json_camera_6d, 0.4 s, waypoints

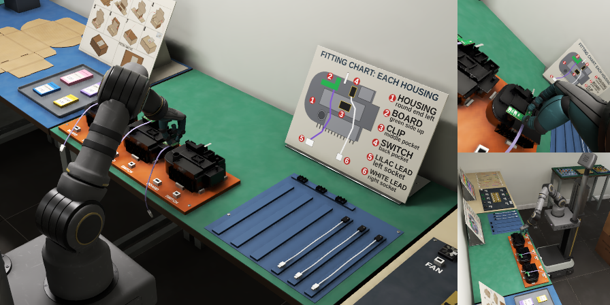R -144 -34 1789, 1 84 54, 82 -31 47, 5, tips 13 26 104, 14 50 105, 5 37 53. Base. Camera 1079, -1 -84 -55
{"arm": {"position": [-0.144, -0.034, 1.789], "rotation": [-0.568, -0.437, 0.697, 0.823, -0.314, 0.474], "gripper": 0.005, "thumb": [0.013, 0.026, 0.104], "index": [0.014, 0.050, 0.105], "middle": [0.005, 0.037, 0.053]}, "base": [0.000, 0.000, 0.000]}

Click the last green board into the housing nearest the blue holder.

{"arm": {"position": [-0.082, -0.052, 1.848], "rotation": [-0.569, -0.442, 0.693, 0.822, -0.320, 0.471], "gripper": 0.001, "thumb": [0.014, 0.036, 0.100], "index": [0.015, 0.039, 0.101], "middle": [0.005, 0.037, 0.053]}, "base": [0.000, 0.000, 0.000]}
